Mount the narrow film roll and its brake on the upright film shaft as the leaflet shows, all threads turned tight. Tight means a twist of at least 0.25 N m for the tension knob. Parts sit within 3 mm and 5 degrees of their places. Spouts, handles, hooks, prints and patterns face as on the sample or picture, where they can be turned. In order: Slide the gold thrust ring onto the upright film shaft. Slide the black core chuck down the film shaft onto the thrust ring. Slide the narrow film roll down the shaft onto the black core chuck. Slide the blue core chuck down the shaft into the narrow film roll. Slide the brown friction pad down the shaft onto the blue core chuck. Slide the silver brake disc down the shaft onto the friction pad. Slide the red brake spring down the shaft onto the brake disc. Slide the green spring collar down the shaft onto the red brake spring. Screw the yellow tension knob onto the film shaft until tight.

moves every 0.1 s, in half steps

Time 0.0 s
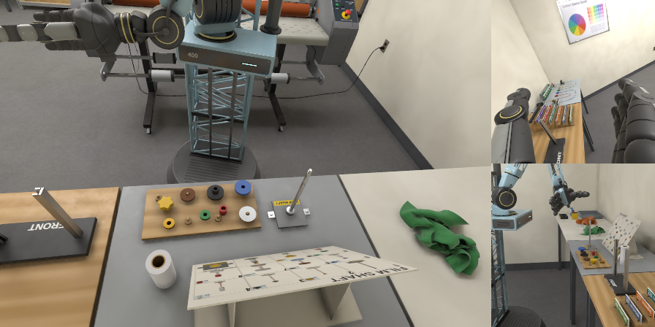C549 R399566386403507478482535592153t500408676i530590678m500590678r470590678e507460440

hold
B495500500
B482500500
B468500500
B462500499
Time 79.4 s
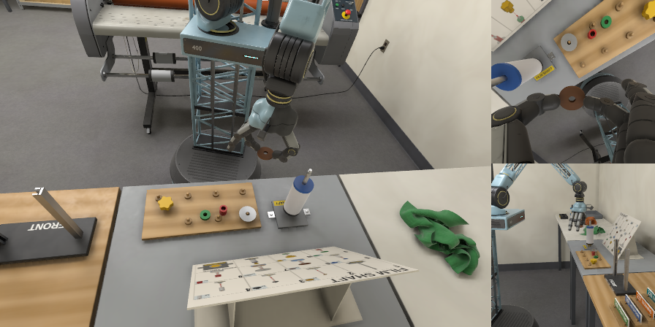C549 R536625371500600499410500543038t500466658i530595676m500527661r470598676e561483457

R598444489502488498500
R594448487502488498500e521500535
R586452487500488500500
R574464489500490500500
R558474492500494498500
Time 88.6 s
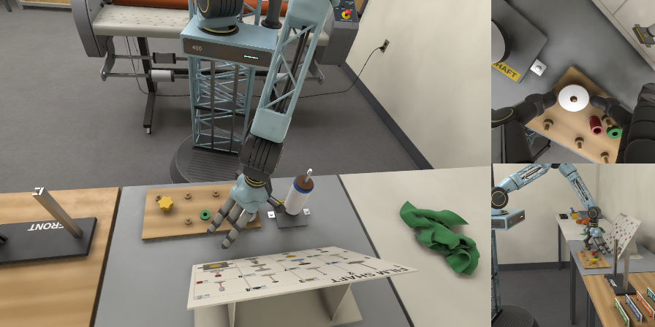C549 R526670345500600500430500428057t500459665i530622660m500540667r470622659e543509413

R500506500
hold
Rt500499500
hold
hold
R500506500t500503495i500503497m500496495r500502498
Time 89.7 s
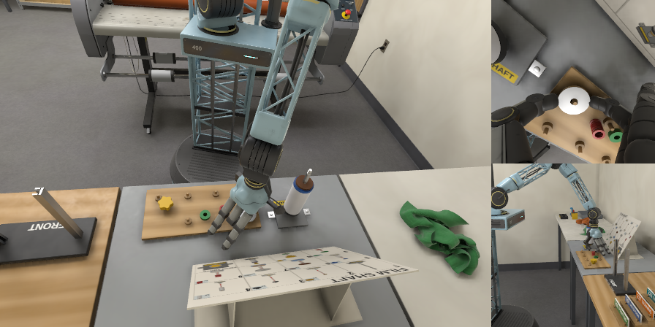C549 R526672345500600500431500428050t500464660i530620661m500536662r470621660e543510413

Rt500500503i500496504m500492498r500495504
Ri500493505m500492498r500493506
Rt500503499i500493505m500491496r500494504
Ri500492505r500495504
Ri500492505m500492496r500494504
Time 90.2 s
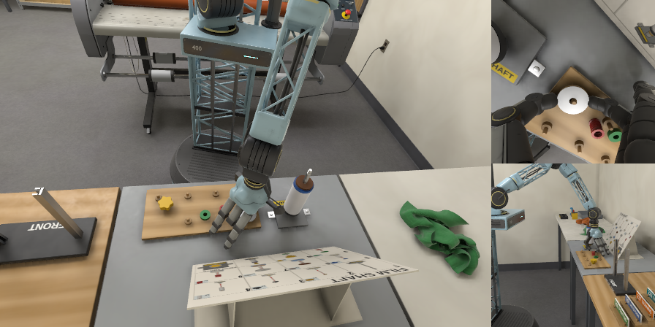C549 R525672345500600500430500428049t500462661i530610669m500534662r470614666e543510413

Rt500504499i500492505r500492505
Ri500492505m500493497r500493505
Ri500493504r500492505
hold
R500496502
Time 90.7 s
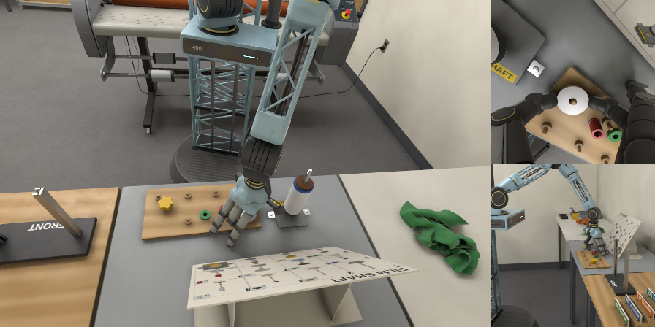C549 R525672345499600499431499428049t500462661i530600674m500534661r470612667e543510413

R502486502t500504499i500498501r500492505
R502474502i500498501m500494498r500492505
R502464502r500492505
R504448504
R512432510
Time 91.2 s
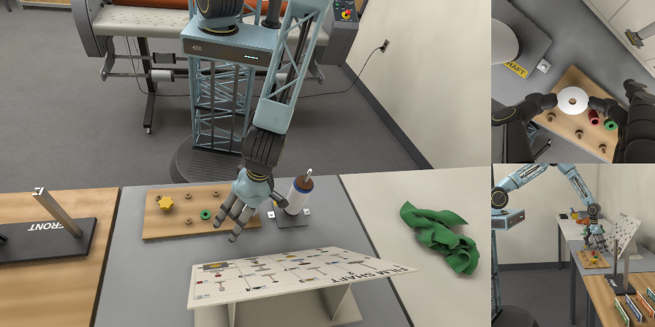C549 R526663346500600500431500428048t500462661i530598675m500534661r470602674e543505416

R525416519
R537408529e522442565
R541402531e525440573
R543400533
R543400532
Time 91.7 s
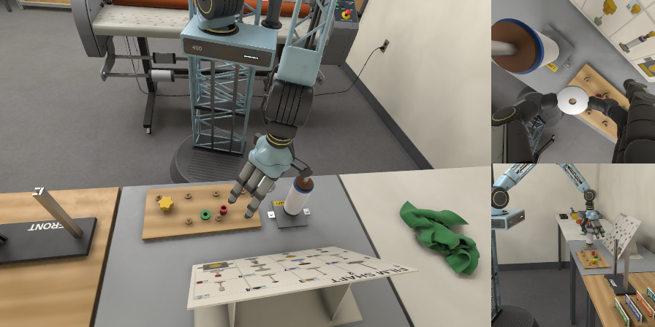C549 R536638353500600499430500428048t500462661i530598675m500534661r470601674e547489433

R543402533
R541406531
R539412529
R533428525
R529446521e503478540
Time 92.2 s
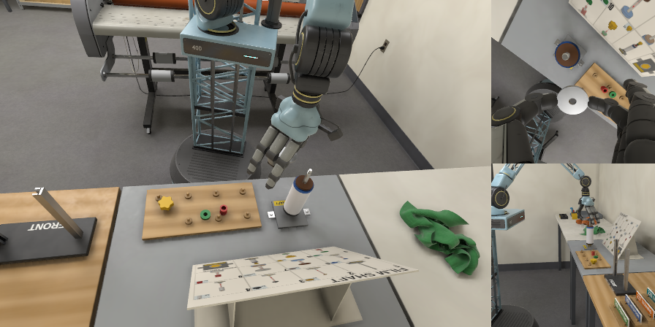C549 R546616361500600499430499428048t500462661i530598675m500534661r470601674e547476451

R520466513
R514482509
R506496506
R502502504
R502504502
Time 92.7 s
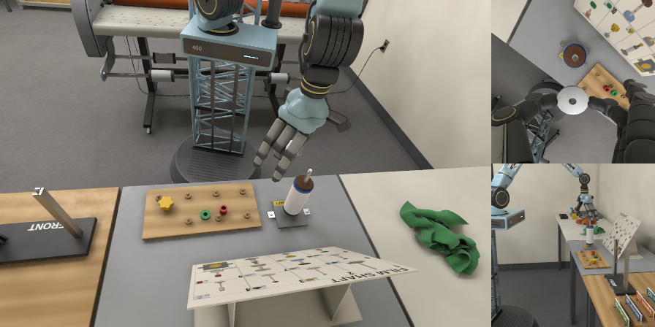C549 R548613363500600500430500428048t500462661i530598675m500534661r470601674e547474455

hold
hold
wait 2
R506500492
R515502483
R529504469
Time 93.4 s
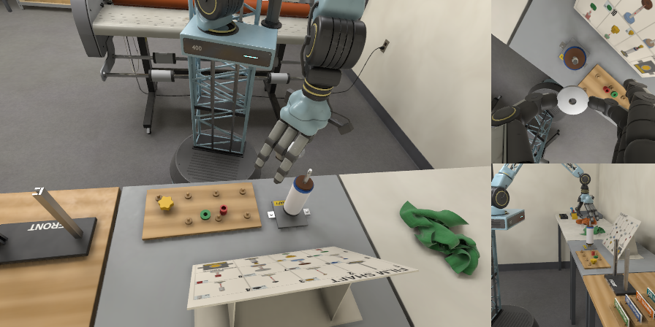C549 R550614361500600500430500428048t500462661i530598675m500534661r470601674e548475454

R539506461
R540506457
R537508463
R527510473
R515512483
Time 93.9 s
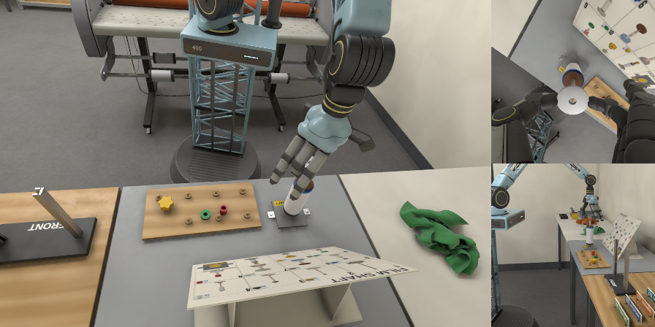C549 R559616352500600500431500428048t500462661i530598675m500534661r470601674e553482448

R506516494
R502520498
R500522500
R498522500
R498522500
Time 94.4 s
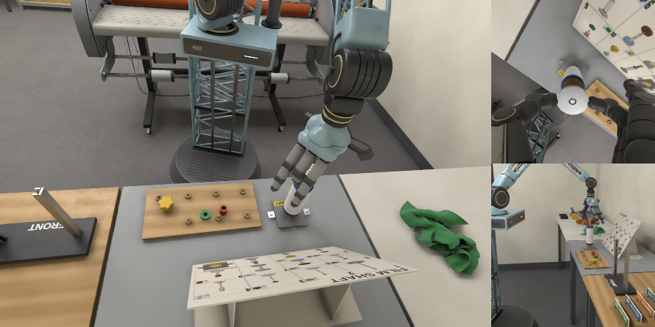C549 R560621351500600500430500428048t500462661i530598675m500534661r470601674e555485445

R500524500e512514492
R500532500
R500538500
R498536500
R498526502
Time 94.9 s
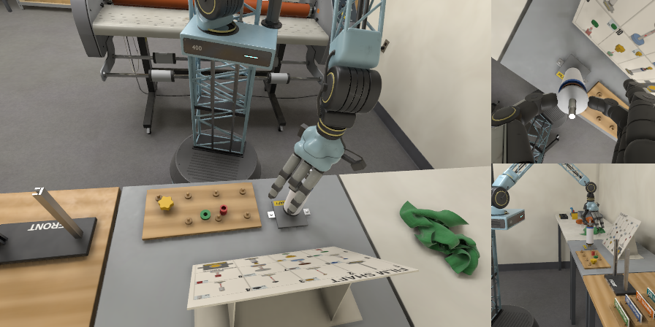C549 R560630351500600500431500428048t500462661i530598675m500534661r470601674e557489442

R500516500
R500510500
hold
hold
hold
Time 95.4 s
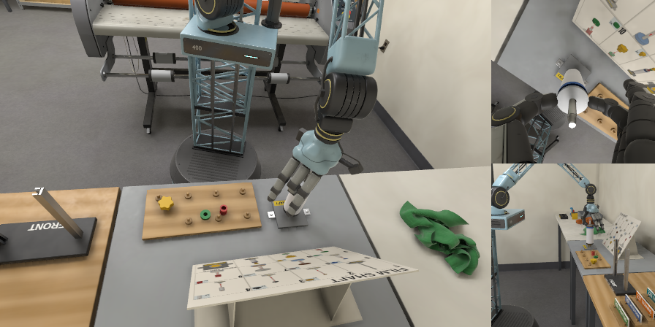C549 R560632351500600500430500428048t500462661i530598675m500534661r470601674e557490441

Rt500502499m500497499
Rt500501500m500499500
Rt500499501m500500501
Rt500499502m500501502
Rt500499503m500501503
Rt500498503m500501503
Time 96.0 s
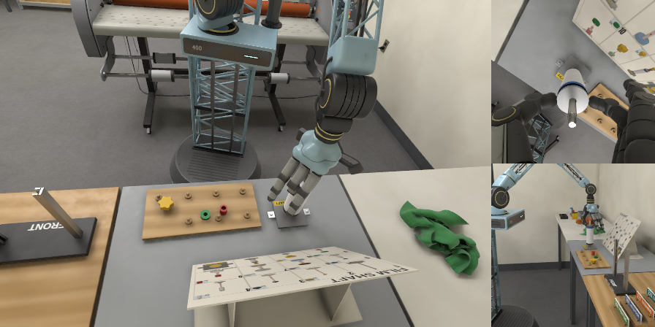C549 R560632351500600500430500428052t500461663i530598675m500536663r470601674e557490441

Rt500498503m500502503
Ri500503498m500501503r500503498
Ri500515491m500501502r500513492
Rt500500499i500516490m500501501r500514491
R498494500i500516489r500513491
R498484500i500514490r500509493
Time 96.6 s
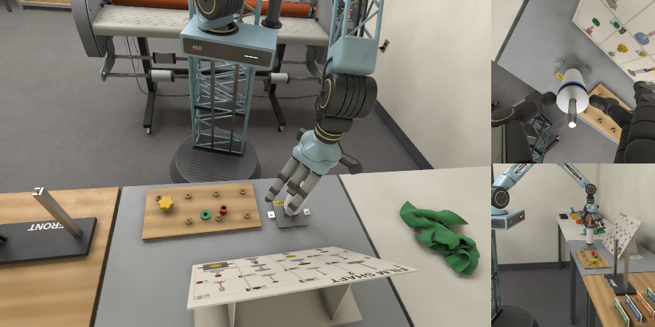C549 R560632351500600500430500428056t500459665i530613666m500538667r470614666e557490441

R496470504500502500500i500511492r500509492
R490458508498506498500i500507494r500508493
R479456515496514494500
R463462523492522492500i500502498
R453472526490528492500i500503497
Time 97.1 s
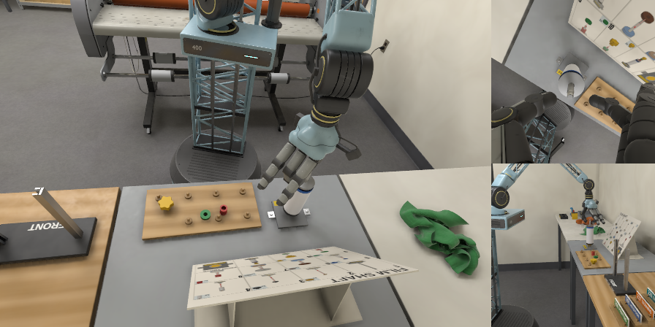C549 R556623353503600496424500435056t500459665i530620661m500538667r470624657e552482447

R449484524488532492500i500503497
R449498516488534490500i500505496e475472523
R446512508486534491500i500503497
R448522502486534492500
R448528496484534495500i500505496
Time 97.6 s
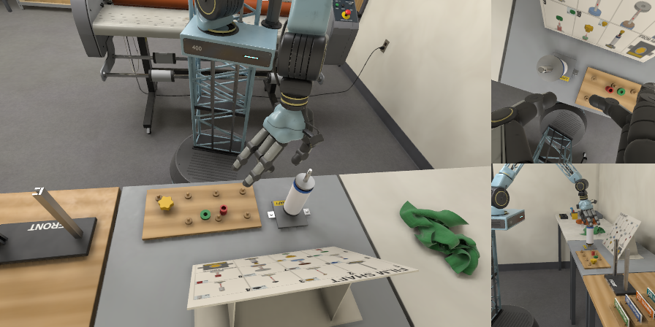C549 R543623357508598483408500460056t500459665i530620661m500538667r470624657e545475451

R448534494484534497500i500505496
R448538492484534497500
R450540490484534497500i500503497
R449542486484534499500
R458536487486528500500
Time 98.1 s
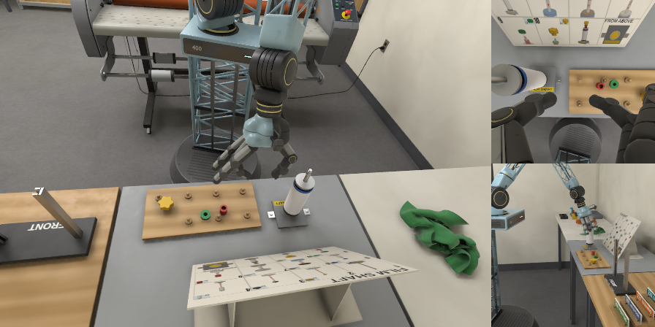C549 R529633353503594467400500490056t500459665i530624657m500538667r470624657e539475445

R472524493490518500500e473502475
R484514497494512500500e479500485
R488510498496508500500e479500485
R488512496496508500500e471500483
R488512496496508500500e463498481
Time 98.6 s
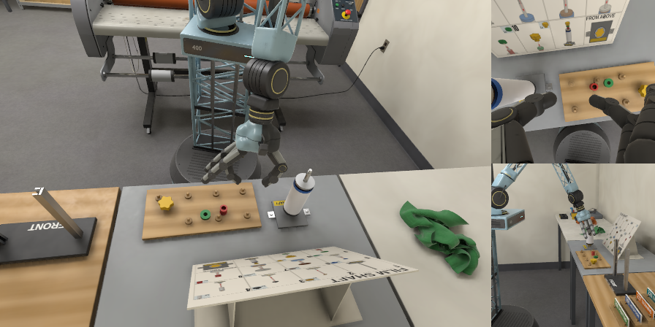C549 R524638352499592462400500502056t500459665i530625657m500538667r470624657e532476439

R486514498496508500500e447496476
R488512496496508500500e431494470
R486510495496508500500e423496469
R482512495494512500500e419500465
R482516495494512500500e431508466
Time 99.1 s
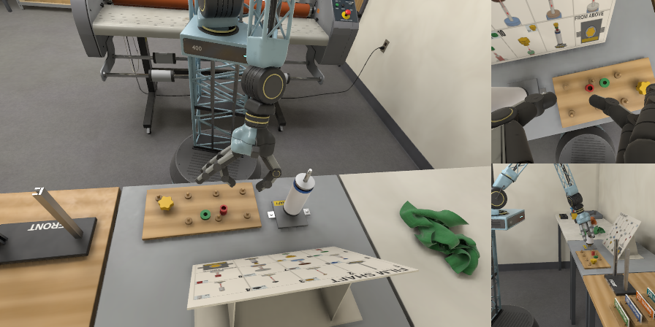C549 R520641351495591458401499511056t500459665i530625657m500538667r470624657e516475432

R482518493492514500500e451512470
R480520493492514500500
R476522493492516500500
R464534489490524502500
R460544487486528502500
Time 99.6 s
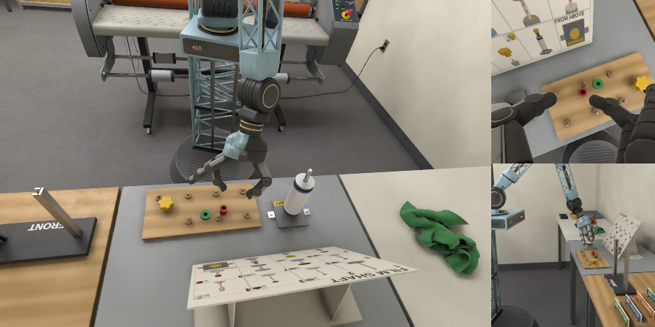C549 R514647349487587453403500526056t500459665i530625657m500538667r470624657e507480424

R464546487486526504500
R470538491490520504500
R480530495492514502500
R488524496496508502500
R492516498498504502500
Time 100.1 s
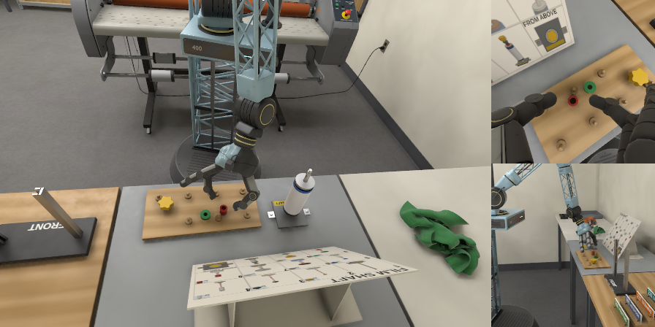C549 R506657346477583449409500542056t500459665i530625657m500538667r470624657e505490414

R498508500
hold
hold
R500500500
hold
hold
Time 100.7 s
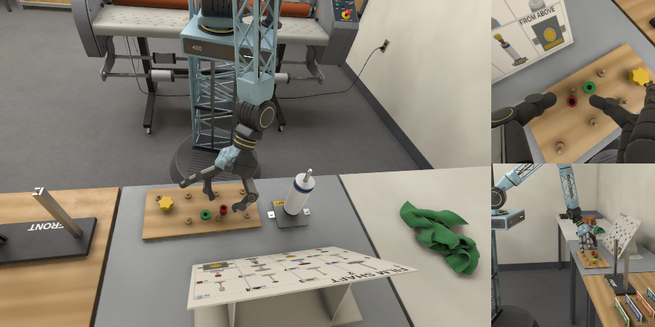C549 R506658346476583449409500542056t500459665i530625657m500538667r470624657e505491413

hold
R500508500t500503496m500498496
R500518498t500505493m500496493
R500528498m500496494
R500534500m500496497
R500536502m500497499
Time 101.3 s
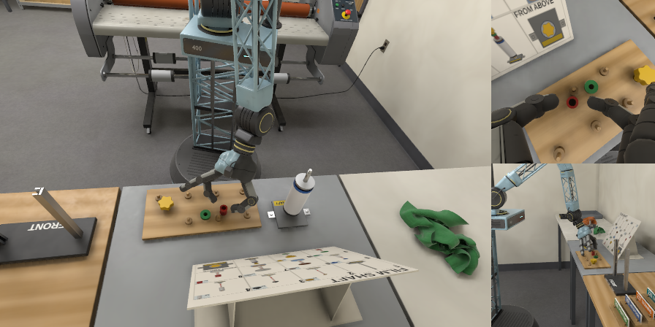C549 R506663346476583449409499542046t500464658i530625657m500534660r470624657e505495410

R502532500t500501500
R500526500t500502501
R500522498t500500503i500499501m500496499r500499501
R500518500t500499501i500500501m500499500r500501500
R500510500t500501500
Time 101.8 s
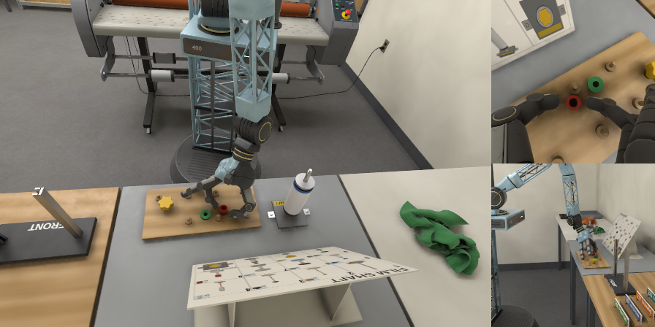C549 R506670346476583449409499542042t500465659i530625657m500530660r470625656e504501405

R498506502m500502500
Rm500501500r500502498
Ri500501499r500501499
hold
Rr500501499
hold
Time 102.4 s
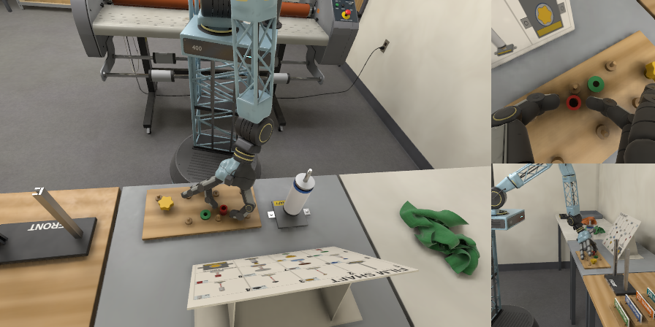C549 R506670346475583450409498542042t500466658i530623658m500531660r470626656e505501405

Rt500503500m500498500r500499501
Rt500506500m500495500
Rt500509500m500492500
Rt500511500m500490500
Rt500510500m500489500
Rt500508500m500489500
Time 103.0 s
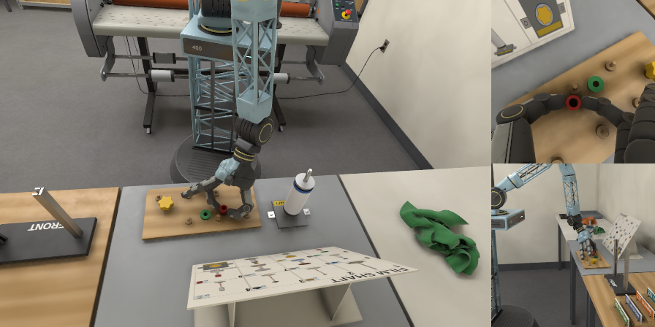C549 R506670346475583450409498542022t500477658i530623658m500521660r470626656e505501405

Rt500500499m500499500
Rt500496498i500500499m500498498r500498502
Rt500498497i500497502m500495496r500495505
Rt500501498i500493506m500493496r500490508
R500502500i500493506
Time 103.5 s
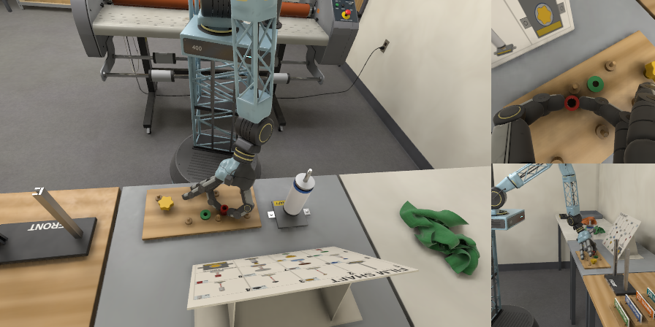C549 R506670346475583450409498542020t500475657i530617664m500518659r470625657e506501405

R500494500t500505499i500494504m500494498r500492506
R502486500i500494504r500493506
R502474500i500495503m500494498r500492506
R502466500t500505499i500493504m500493498r500492506
R506456502498498498500t500503499i500493504m500495498r500492506
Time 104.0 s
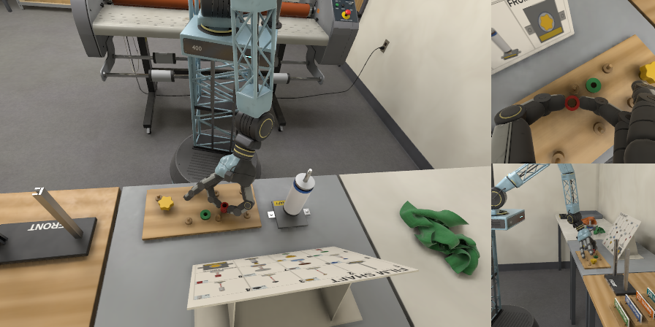C549 R506665346476583449409499542019t500476657i530608670m500518660r470615664e505497408

R512448504498494498500t500502499m500497499r500492505
R526440509500488498500i500498501r500492505
R541432515500480500500i500500499r500494504
R557424518500474500500i500502498r500497502
R563418520500470500500t500502500i500503498r500499500
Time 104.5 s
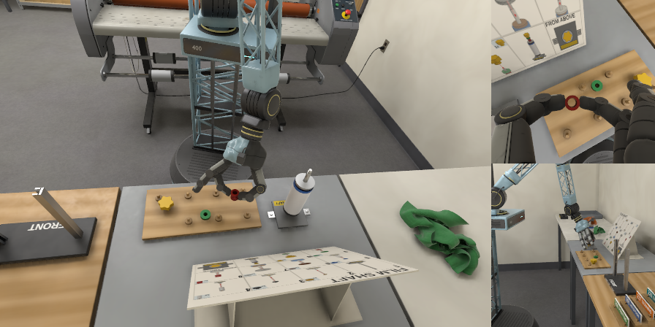C549 R515649349484582446404500529019t500476657i530603672m500519660r470606671e505484420

R565414520500470500500t500502499m500495498
R565414522500468500500i500499501r500498501
R569414522502468500500t500503498i500495503m500494497r500496503
R567414520502468500500t500504499i500493504m500493497r500494503
R571414516500468498500i500493504m500492497r500493504
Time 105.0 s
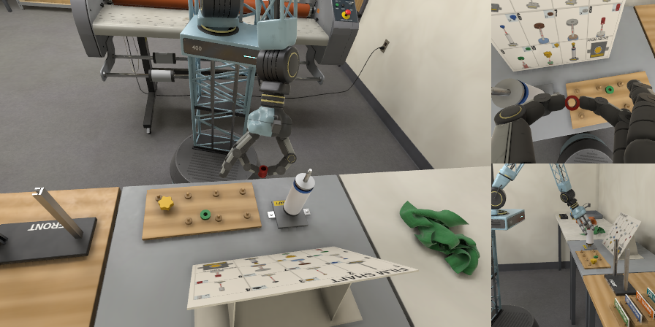C549 R533627354499583444400500501019t500476657i530602673m500518660r470602673e507467441

R573418513500466498500i500494503m500493497r500494503
R572428507500468500500t500504498r500496502
R570438500500470500500i500497501m500493497r500497501
R564458488500474500500m500494497
R553478480500478500500t500502499i500500499m500496498r500501500
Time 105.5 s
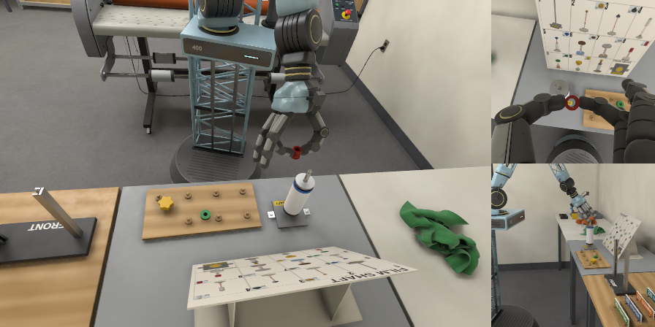C549 R551610355514582445403500474019t500476658i530595676m500518660r470595676e512460456

R549496474500482500500i500505497m500497499r500506498
R543506474500486498500i500508496r500508496
R531514481500490498500i500509496m500496498r500507496
R518514487500494500500r500506497
R508512496i500504498r500504498
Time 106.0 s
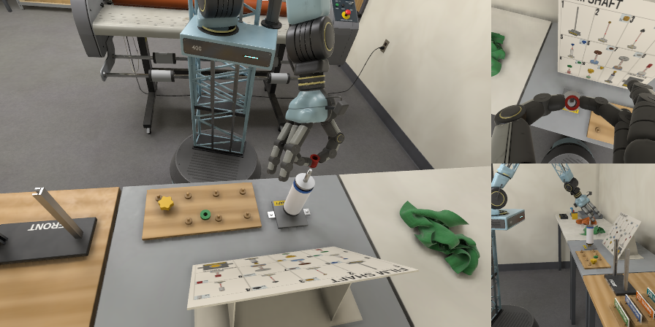C549 R561611350521583447407500463019t500476658i530604672m500518660r470604672e515463451

R504508498
R498504498500500498500t500502500i500502499r500501499
hold
hold
hold
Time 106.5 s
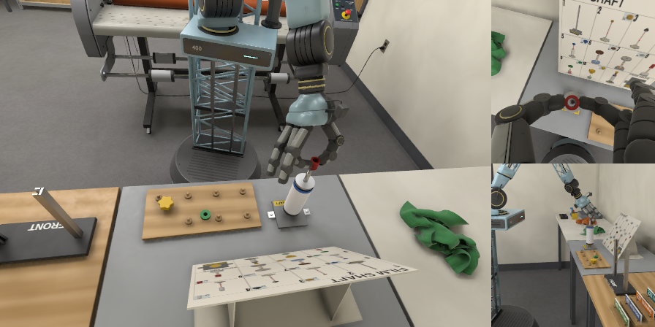C549 R561613350521582448407500463020t500476658i530607670m500518660r470606670e513464448

hold
hold
R498504500
R498510498
R496518498
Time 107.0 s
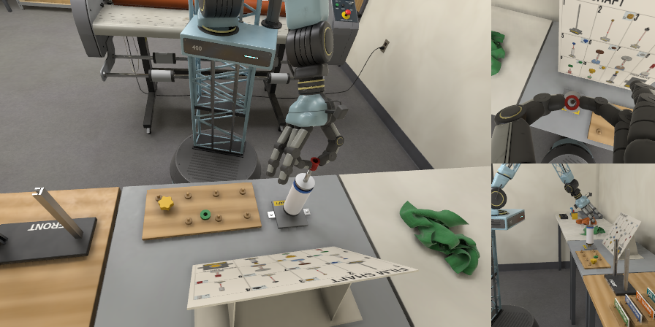C549 R561613350521582448407500463020t500476658i530607670m500518660r470607670e512464447

R498520498
R500522500
R500522500
R500524500
R498524500
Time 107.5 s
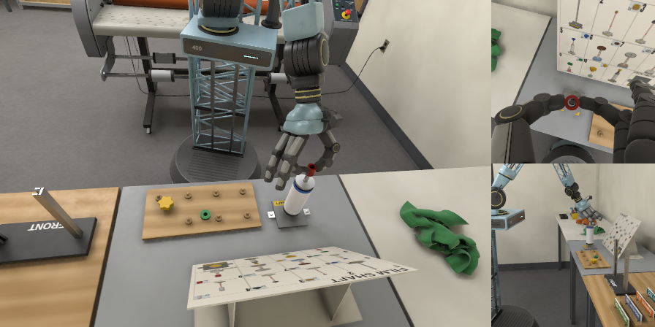C549 R561619349521583448407500463020t500476658i530607670m500518660r470607670e508468440

R500528502
R500532502
R500530500
R500522500
R498514500
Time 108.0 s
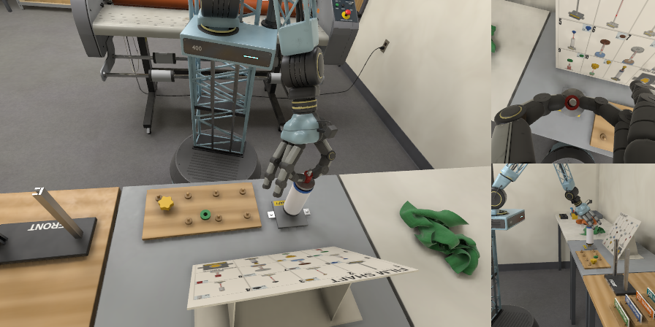C549 R561627349521583448407500463020t500476658i530607670m500518660r470607670e504472433

R498508500
R500506500
Rt500503499
Ri500497502m500495498r500497502
Rt500504498i500494503r500494503
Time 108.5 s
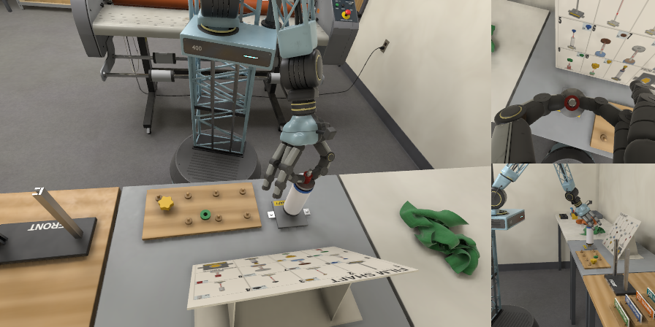C549 R561627349521582447407500463019t500476658i530606671m500518659r470606670e504473432

Ri500493504m500494498r500492504
Ri500494503m500493497r500493504
Rm500494498r500496502
Rt500501500i500501499m500498500r500502499
Rt500499500i500504498m500501500r500504498
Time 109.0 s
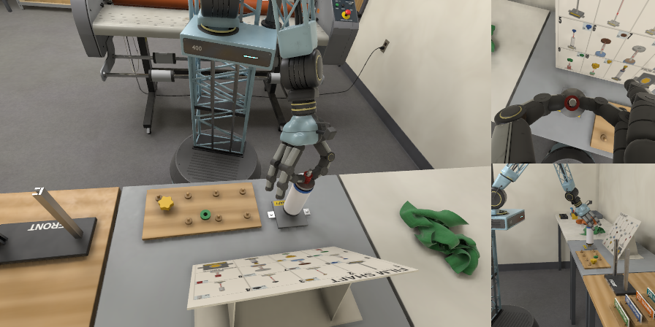C549 R561627349521582448407500463019t500476658i530599674m500518659r470598675e504473432

Ri500504498
Rt500499500m500501500
R498500500t500499500m500501500
Rt500496500m500503500
Rt500492500i500507496m500509500r500508495
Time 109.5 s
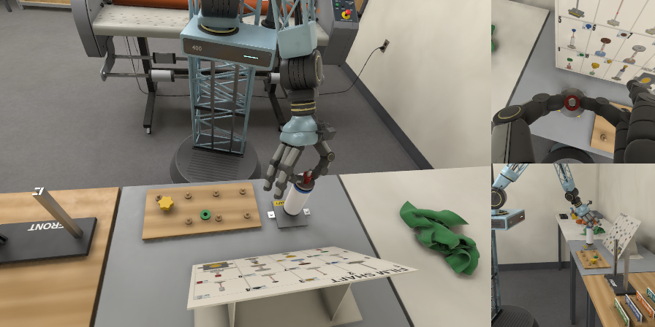C549 R561628349521582448407500463023t500474658i530603673m500520659r470602673e504473432

Rt500490501i500514491m500512500r500515490
Rt500494500i500516489m500509500r500516489
Ri500514490r500513491
Ri500509493m500502501r500509493
Ri500506495r500506495
